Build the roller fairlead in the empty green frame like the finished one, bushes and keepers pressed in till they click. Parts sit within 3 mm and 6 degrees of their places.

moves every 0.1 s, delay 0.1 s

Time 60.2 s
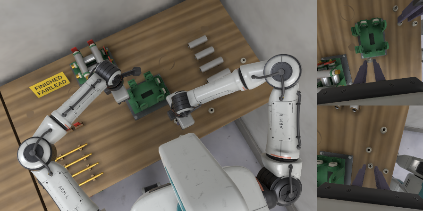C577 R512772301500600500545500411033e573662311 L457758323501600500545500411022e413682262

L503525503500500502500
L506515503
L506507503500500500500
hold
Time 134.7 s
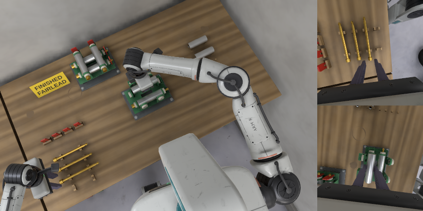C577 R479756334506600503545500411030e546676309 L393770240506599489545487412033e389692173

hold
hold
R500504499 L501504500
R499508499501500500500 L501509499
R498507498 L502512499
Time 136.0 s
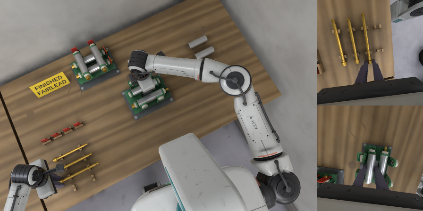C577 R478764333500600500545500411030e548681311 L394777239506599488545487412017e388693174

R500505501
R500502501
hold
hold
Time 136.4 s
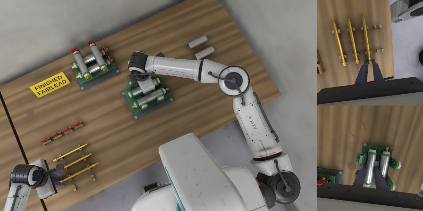C577 R478766334500600500545500411030e548682311 L394777239506599488545487412017e388693174

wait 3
R501500499
hold
hold
R501501499500500500510 L500491500
L501482501
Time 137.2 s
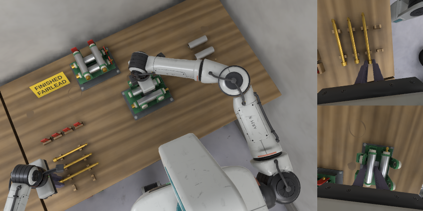C577 R478766334500600501545501411030e548681311 L394777239506599488545487412017e388693174

L504476510501500500500
L509474522501500500500
L514481537502500501500
R500499500 L518490548502500501500
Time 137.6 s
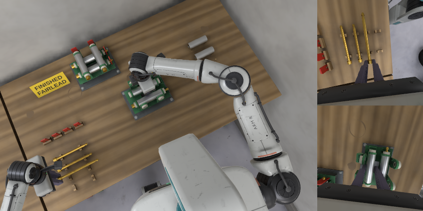C577 R478766333500600501545501411040e548681311 L397767245505599489545488412017e386693180

R500493501 L519494552503500501500e489500551
R499484501e500496500 L520494553503500501500e494497551
R500472500e501486498 L520494553504500501500e497496551
R501464500500500500506 L520494553504500501500
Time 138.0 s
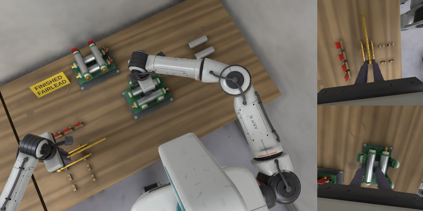C577 R478762333500600501545501411040e549678311 L405764268503600493545492411017e383692204

R507466505 L520494552504500501500
R516475510 L520494552503501501500
R528487518 L520494552503501501500
R537498524 L519496548504500501500
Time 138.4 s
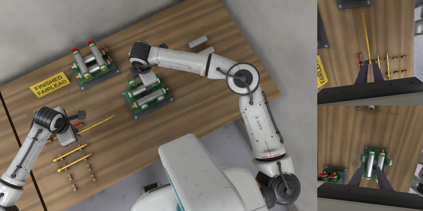C577 R483749337500600501545501411046e555672312 L414762291501600496545496411017e387692226

R542506527 L516505536
R542509528 L514514523
R542510528 L511514512501500500500
R542512527 L509509506e503499507
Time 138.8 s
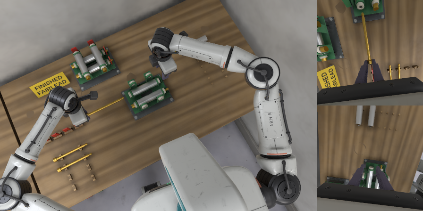C577 R501751349500600501545501411046e570674315 L421765305500600499545499411017e392694237

R542512527 L506503502e502498503
R542513527 L502500501
R542512528499500500500
R542512528e516507501
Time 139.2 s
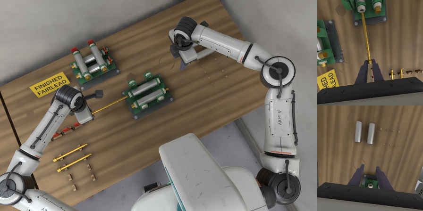C577 R520757360500600500545501411046e581679316 L423766306500600500545500411017e392693238

R541512528
R540512527
R538515524
R532516521
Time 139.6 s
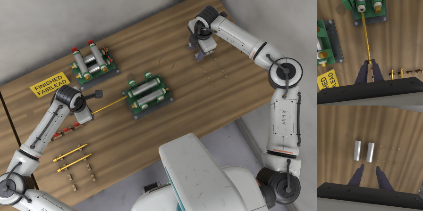C577 R538762372499600499545500411046e586683316 L423766306500600500545500411017e392693238

R519516513
R508515506
R502509502
hold
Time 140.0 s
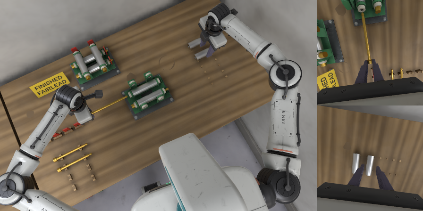C577 R545768377499600499545500411046e587686316 L423766306500600500545500411017e392693238

hold
hold
hold
R500505500 L504500501
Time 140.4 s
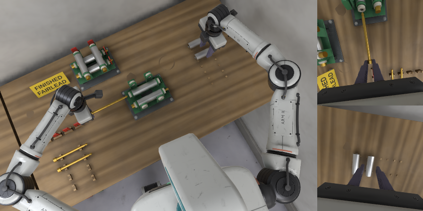C577 R545769377500600500545500411046e586687316 L423766306500600500545500411017e392693238

R499510500 L507500503501499499500
R499514500500499499500 L508500504
R499516500 L509500505
R499514500 L510500505
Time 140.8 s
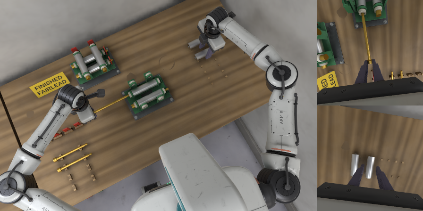C577 R545774377501600500546500411046e585690316 L426766307501600501546500411017e393694240

R499510500501500500460 L510499505
R500505499501500500460 L511499506
R500502499500500500460 L514500507
L519500509
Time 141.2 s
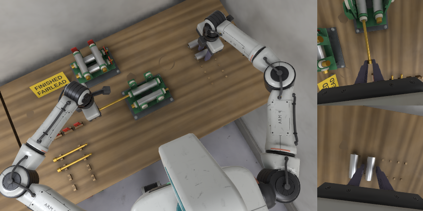C577 R545777377501600501546500411044e585691316 L432766310501600500546500411017e396694244

R500500501500500500460 L523499512
R500500500500500500490 L524499513
R500500500500500500490 L525500512e515497520
R500500500500500500490 L525500512
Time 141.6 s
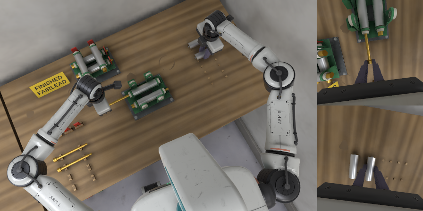C577 R545777377501600500546500411030e585691316 L442766315500600500546500411017e401694252

L524499513
L523499512
L521500510
L517500509
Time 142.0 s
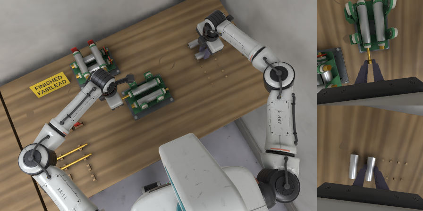C577 R545777377501600500546500411030e585691316 L452766320500600500546500411017e408694259

L515499508
L514499507
L513500506
L512500506
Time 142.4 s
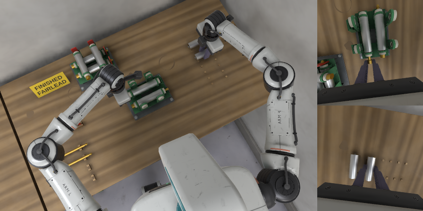C577 R545777377501600500546500411030e585691316 L458766323500600500546500411017e413694263

L510499505
L506499503
hold
hold
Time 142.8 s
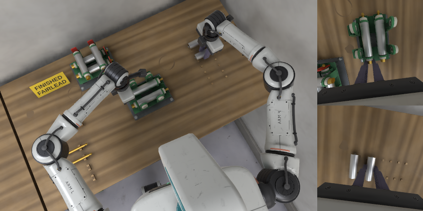C577 R544777377501600500546500411030e585691316 L460766324500600500546500411017e415694264

L500500500
hold
L500499500500500500500
hold
R500497500 L500500500500500500513
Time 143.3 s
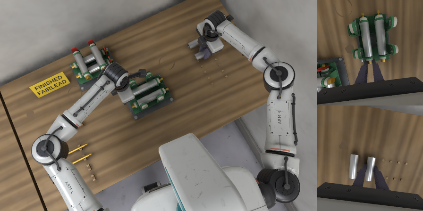C577 R544777377501600500546500411030e585691316 L460766324500600500546500411017e415694264

R500490500
R499480499500499500500
R496472496500496500500
R491471492500493500500
